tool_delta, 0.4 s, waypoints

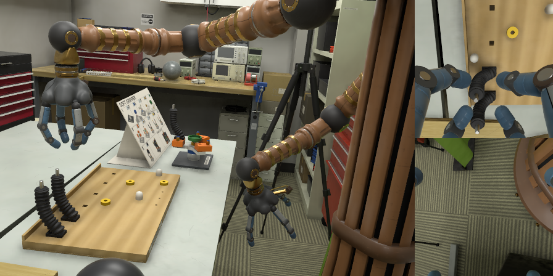R 289 691 1278, 42 85 30, -66 52 -54, 195, tips 0 -110 179, 109 0 179, 0 109 179, -109 0 179. L -366 328 1008, 1 100 0, 77 -1 63, 52, tips 0 36 179, 36 0 179, 0 -35 179, -36 0 179. Base. Camera 1311, 2 28 96, 100 -7 0

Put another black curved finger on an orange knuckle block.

R500500500500501501500i500500500m500500500r500500500 L476453558500501506501t500500500i500500500m500500500r500500500 B500500500
